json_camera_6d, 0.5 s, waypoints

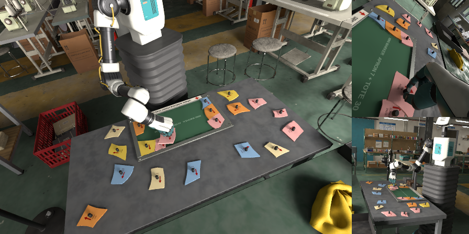R -42 79 855, 13 69 71, 99 -16 -2, 1, tips 15 35 124, 16 59 125, 7 44 65, -10 42 58, -21 41 53. Base. Camera 737, -13 -68 -72
{"arm": {"position": [-0.042, 0.079, 0.855], "rotation": [-0.096, -0.709, 0.699, 0.987, -0.156, -0.023], "gripper": 0.001, "thumb": [0.015, 0.035, 0.124], "index": [0.016, 0.059, 0.125], "middle": [0.007, 0.044, 0.065], "ring": [-0.010, 0.042, 0.058], "little": [-0.021, 0.041, 0.053]}, "base": [0.000, 0.000, 0.000]}

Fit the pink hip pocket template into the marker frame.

{"arm": {"position": [-0.021, 0.080, 0.888], "rotation": [-0.448, -0.609, 0.654, 0.885, -0.407, 0.228], "gripper": 0.000, "thumb": [0.016, 0.042, 0.122], "index": [0.016, 0.053, 0.124], "middle": [0.006, 0.044, 0.065], "ring": [-0.010, 0.041, 0.059], "little": [-0.021, 0.041, 0.053]}, "base": [0.000, 0.000, 0.000]}
